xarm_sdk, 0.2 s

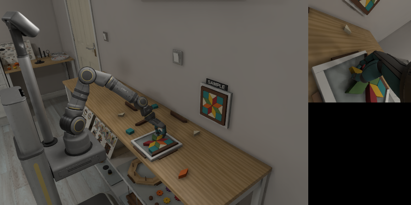R 460 -225 29, 2 -3 -100, 38 -92 3, 9, tips 13 24 105, 13 55 105, 5 37 63. Base. Camera -152 -1101 764, 50 75 -44, 82 -57 -5
arm.set_servo_cartesian([460.3, -224.6, 29.0, 178.2, -0.3, 22.5])
arm.set_gripper_position(96)
arm.move_thumb(12.8, 24.2, 104.9)
arm.move_index(13.0, 55.1, 105.3)
arm.move_middle(5.2, 36.6, 62.7)
base.move(0.0, 0.0, 0.0)

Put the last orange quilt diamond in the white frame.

arm.set_servo_cartesian([462.1, -224.5, 29.9, 178.2, -0.3, 22.5])
arm.set_gripper_position(140)
arm.move_thumb(12.8, 19.2, 104.9)
arm.move_index(13.0, 59.1, 105.3)
arm.move_middle(5.2, 36.6, 62.8)
base.move(0.0, 0.2, 0.0)
